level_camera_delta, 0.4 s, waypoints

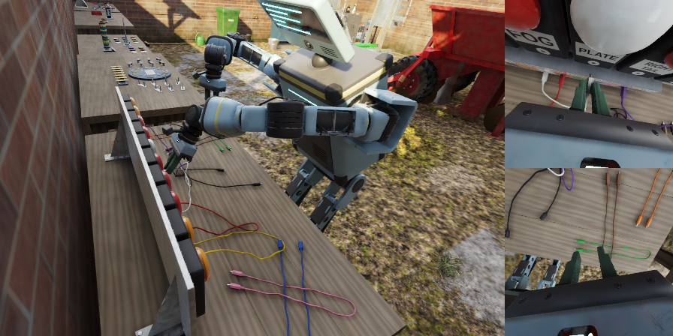R -139 460 1120, -6 100 -5, -80 -2 60, 32. L -237 549 752, -49 83 -26, -47 0 88, 12. Base. Camera 686, 5 57 82, 100 -9 0

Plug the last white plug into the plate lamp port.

R500500500 L496502498500500500488 B500500500
